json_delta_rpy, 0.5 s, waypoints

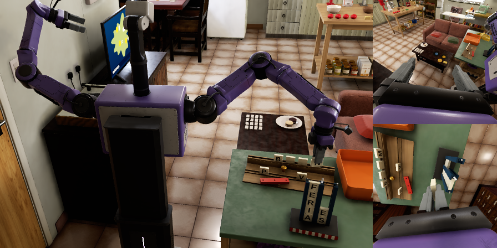R -34 -682 294, 0 1 -100, -98 -21 0, 10. L 480 378 652, 36 -82 -43, -93 -34 -13, 94. Base. Camera -1214 -348 1148, 85 12 -52, 12 -99 -3

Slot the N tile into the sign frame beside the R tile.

{"right": {"position": {"x": -65.7, "y": -40.4, "z": -4.2}, "rotation": {"roll": -0.3, "pitch": 0.2, "yaw": -22.3}, "grip": 0.00}, "left": {"position": {"x": -0.2, "y": 0.0, "z": -0.1}}}
